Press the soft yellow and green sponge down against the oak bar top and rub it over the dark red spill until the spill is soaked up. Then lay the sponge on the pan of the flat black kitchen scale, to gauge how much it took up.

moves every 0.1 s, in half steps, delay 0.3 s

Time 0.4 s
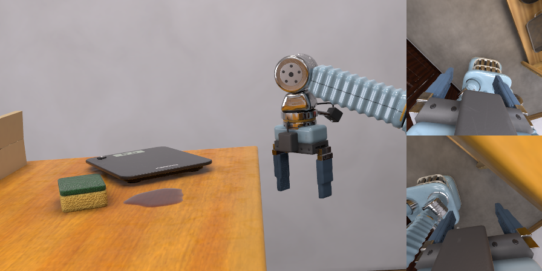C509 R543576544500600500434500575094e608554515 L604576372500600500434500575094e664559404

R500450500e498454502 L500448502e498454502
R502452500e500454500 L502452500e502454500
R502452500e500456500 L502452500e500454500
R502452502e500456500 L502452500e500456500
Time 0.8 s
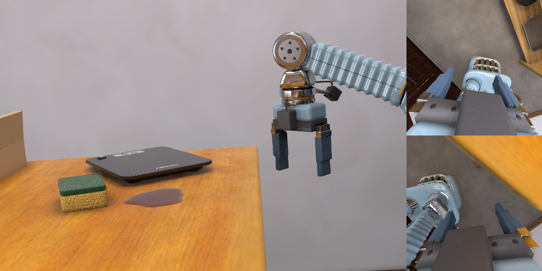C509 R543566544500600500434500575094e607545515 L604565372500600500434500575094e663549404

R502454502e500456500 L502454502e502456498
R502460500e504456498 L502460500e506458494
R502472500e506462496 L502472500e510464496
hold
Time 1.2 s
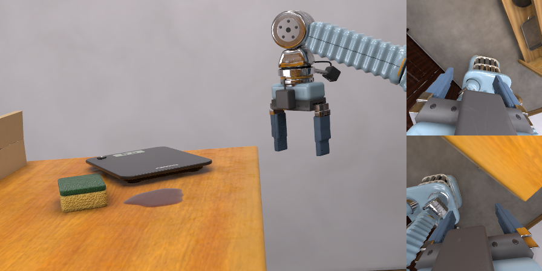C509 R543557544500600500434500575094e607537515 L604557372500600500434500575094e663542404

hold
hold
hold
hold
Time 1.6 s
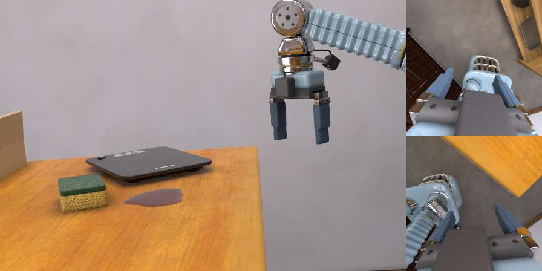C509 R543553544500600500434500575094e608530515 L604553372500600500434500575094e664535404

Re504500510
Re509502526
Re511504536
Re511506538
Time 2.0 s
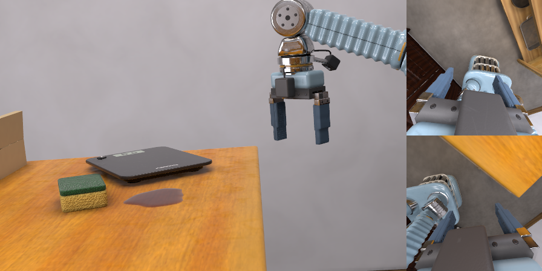C509 R543553544500600500434500575094e608530515 L604553372500600500434500575094e664535404

Re509506536
Re507508536
Re505508536
Re505508536
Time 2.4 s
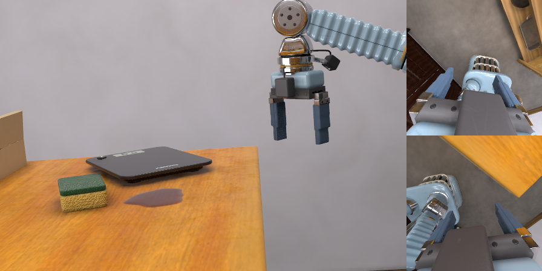C509 R543553544500600500434500575094e610531521 L604553372500600500434500575094e664535404

R500496500e503508534
R498490494498502502500e497506520
R492480484496506504500
R481466468492510508500
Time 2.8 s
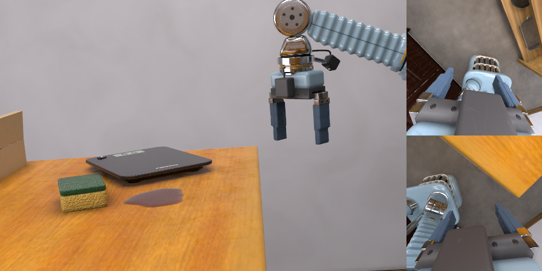C509 R543553544500600500434500575094e611533528 L604553372500600500434500575094e664535404

R469454455490514512500e472494485
R459450441488520516500e468494481
R448452427486522518500
R444464419487522520500
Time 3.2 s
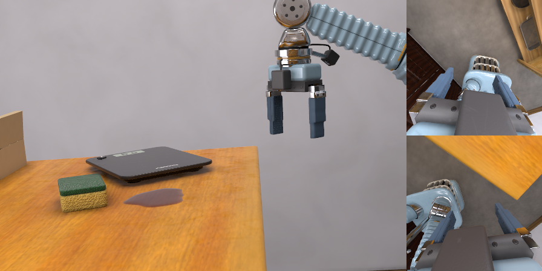C509 R539547538494600496439500579094e608533530 L604553372500600500434500575094e664535404

R440476415487524522500
R436486412489524524500
R434492408489524522500
R434494408489524524500
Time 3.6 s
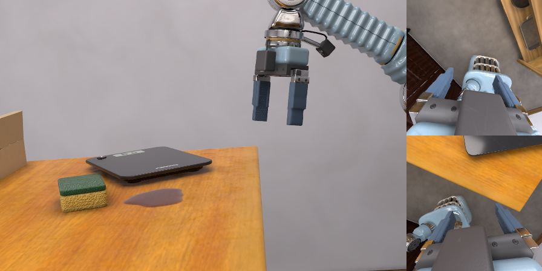C509 R529540524482598490451500587094e602532528 L604553372500600500434500575094e664535404

R434494410491524524500
R434492410493524524500
R432492410493524526500
R434492410495522526500
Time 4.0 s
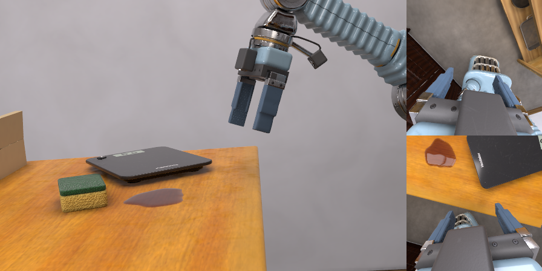C509 R513539503462592488470500595094e598532525 L604553372500600500434500575094e664535404

R434492412495522526500
R434494412497522526500
R434492412497524526500
R434490414499524526500
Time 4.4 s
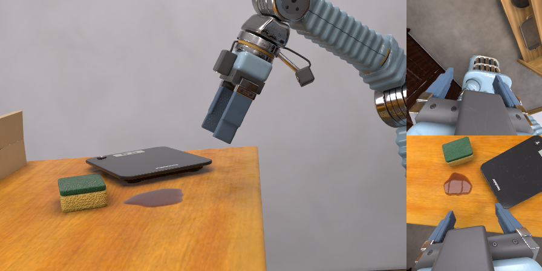C509 R501538486448585492484499599094e590533524 L604553372500600500434500575094e664535404

R434490412499524528500
R436490410501522528500
R438488412503522526500
R444490421505520524500
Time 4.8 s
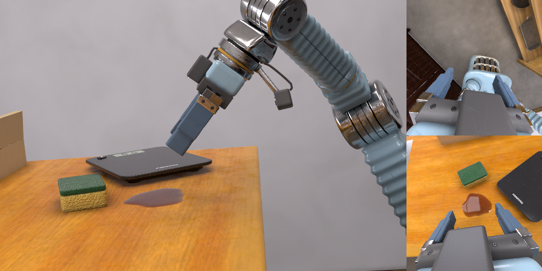C509 R485537466432573503504500600094e565540516 L604553372500600500434500575094e664535404

R454492433505518522500
R469492453502512516500
R481492470502508512500
R492492488
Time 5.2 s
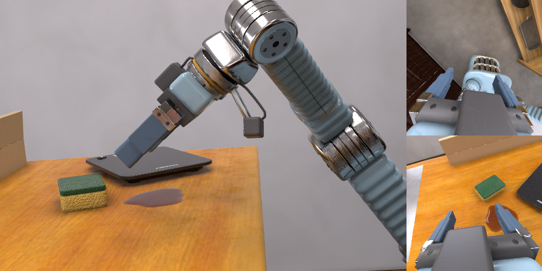C509 R473536450423561515519500598094e555548493 L604553372500600500434500575094e664535404

hold
R500496500
hold
R502498500
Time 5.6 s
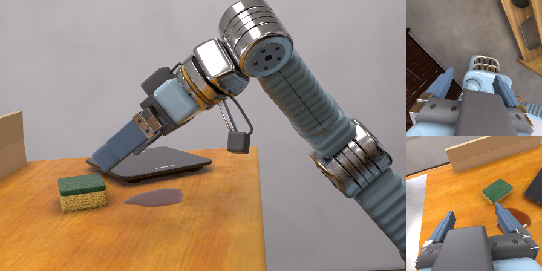C509 R470535446420557518523500597094e555550486 L604553372500600500434500575094e665535404

R498504500
R490514498500502500500
R476530497500506500500
R462546493500508500500
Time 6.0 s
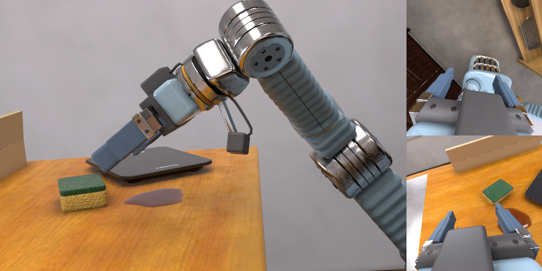C509 R470535446420557518523500597094e555550486 L604553372500600500434500575094e664535404

R454552493500506500500
R452550495
R462538505500502500500
R475526521
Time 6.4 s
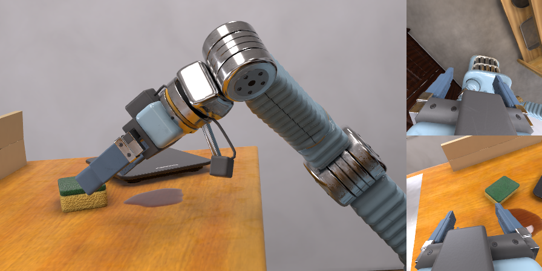C509 R462545445421557522527500596094e551554484 L604553372500600500434500575094e664535404

R489514538e485496550
R501502554
R510496564
R512496566
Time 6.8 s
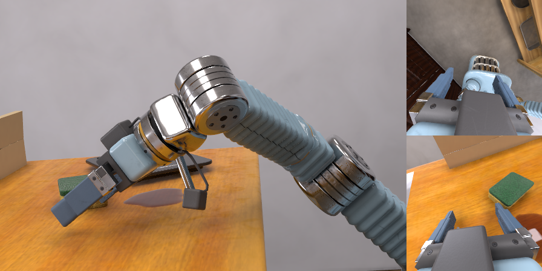C509 R456551448421557523528500596094e547555489 L604553372500600500434500575094e665535404

R512496566
R512496564
R513490560500498498500
R517480554498498494500
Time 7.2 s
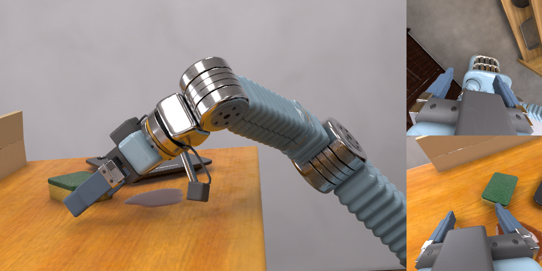C509 R458551460421557523528500596094e549551501 L604553372500600500434500575094e665535404

R525462545498496490500
R531442535496494486500
R531438525496494484500
R526452515498494486500
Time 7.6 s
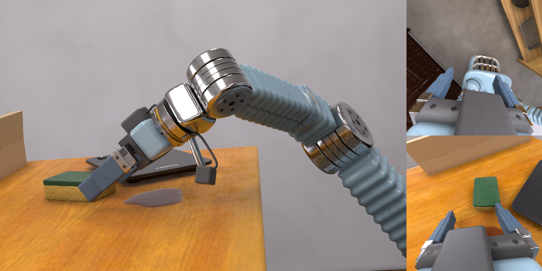C509 R460549472422559521527500596094e555546513 L604553372500600500434500575094e664535404

R516472508500496492500
hold
hold
hold
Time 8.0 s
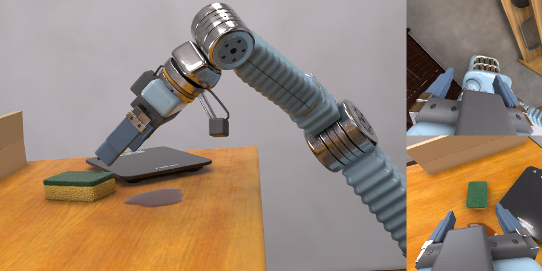C509 R466538476428568516522500598094e556545510 L604553372500600500434500575094e664535404

hold
hold
R504492500
hold
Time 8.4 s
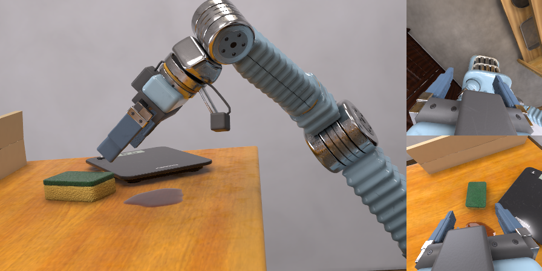C509 R466538477428568516522499598094e556545510 L604553372500600500434500575094e664535404

hold
hold
R494502504498502500500
R482508508
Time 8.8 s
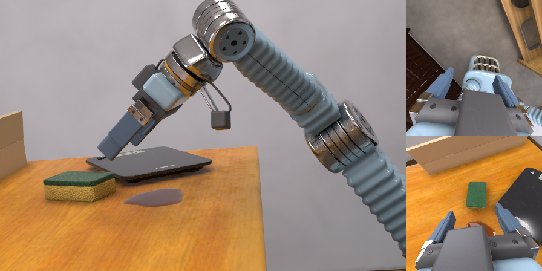C509 R466537476428568516522499598094e556545510 L604553372500600500434500575094e664535404

R466518515
R454526517500502500500e472522501
R450532517e470524501
R454536515e476520505
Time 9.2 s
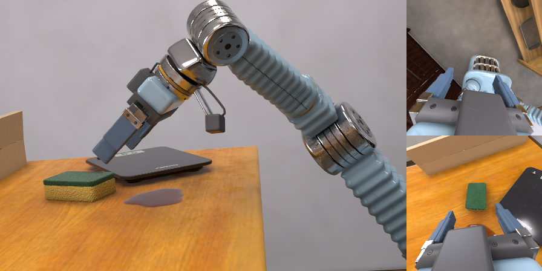C509 R462540478428568517523500597094e554547509 L604553372500600500434500575094e664535404

R464534513e484516508
R474530509e488512510
R482522504e490510508
R490512502e494506504
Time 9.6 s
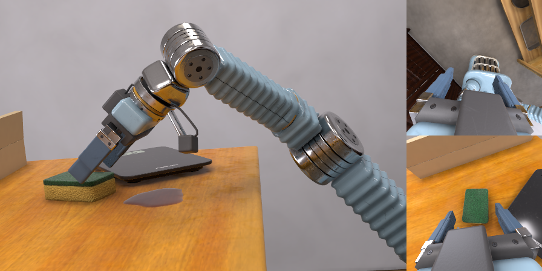C509 R453547481429568517523500597094e550550510 L604553372500600500434500575094e665535404

Re498504502
hold
hold
R502496500500500500460
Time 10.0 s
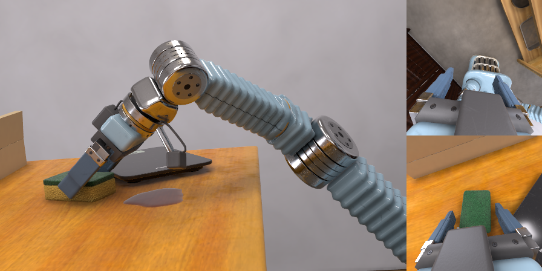C509 R450552482429568517524500597094e548552512 L604553372500600500434500575094e665535404

R502496500500500500460
R502496500500500502460
R502496502500500502460
R502496502500500500490
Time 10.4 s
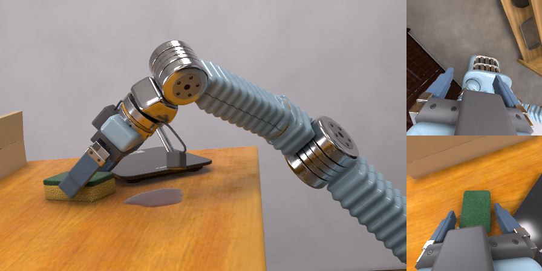C509 R450551482429568517523500597083e548552512 L604553372500600500434500575094e665535404

R502498500500500500490
R502500500500500500490
R502498500500500500490
R502500500500500498490
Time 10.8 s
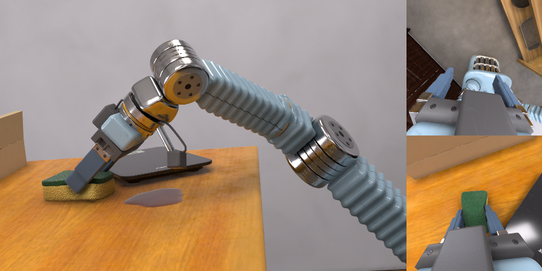C509 R450551482428568517524500597052e548552512 L604553372500600500434500575094e665535404

R502500500500500498490
hold
R502500500500500500500
R502500500500500500490
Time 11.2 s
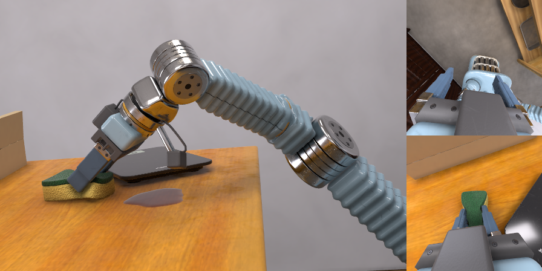C509 R450551482428568517524500597034e548552512 L604553372500600500434500575094e665535404

R502500500500500500490
R500502500500500500505
hold
hold
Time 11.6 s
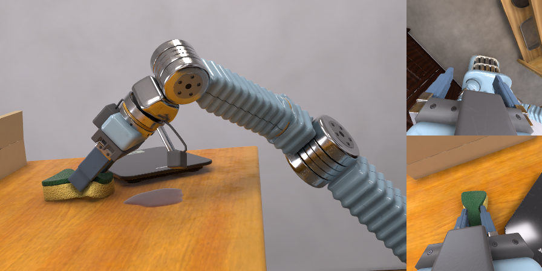C509 R450551482428567517524500597029e548552512 L604553372500600500434500575094e665535404

R502496500500500500500
R502496500500500500495
hold
hold
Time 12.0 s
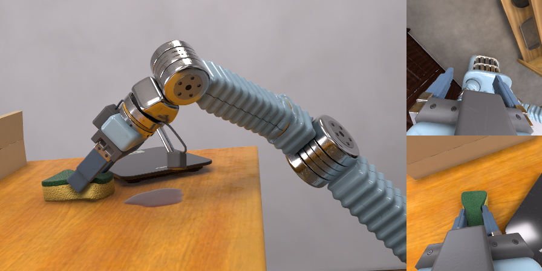C509 R450551482428567517524500597037e548552512 L604553372500600500434500575094e665535404

hold
R506492500
R510482500500498498500
R520470496500494498508
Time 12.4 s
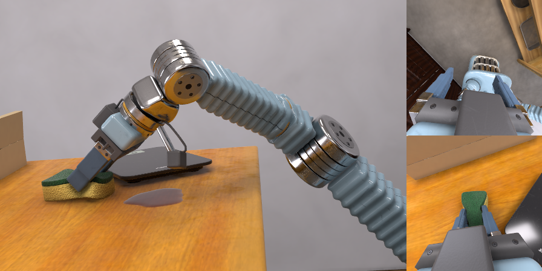C509 R450551482428567517524500597036e548552512 L604553372500600500434500575094e665535404

R528464493500490500500
R536472491500480502500
R542482489500472500500
R546492489500468500500
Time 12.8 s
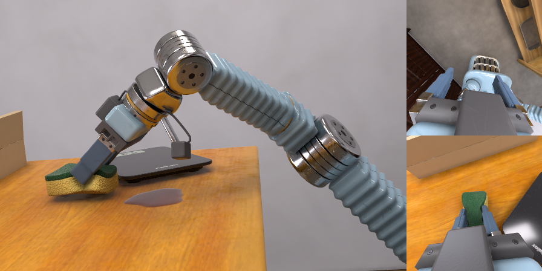C509 R452547481428568515521500598036e549551511 L604553372500600500434500575094e665535404

R546496487500466500500
R546500487500466498500
R548498485498466498500
R546498485498468500500
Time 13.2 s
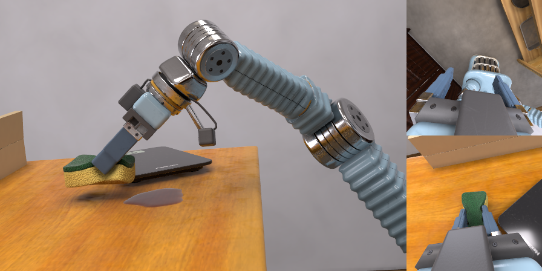C509 R461544478426567499498500600036e560544522 L604553372500600500434500575094e665535404

R542498489500470500500
R532498491500478498500
R520498494500486498500
R510498498
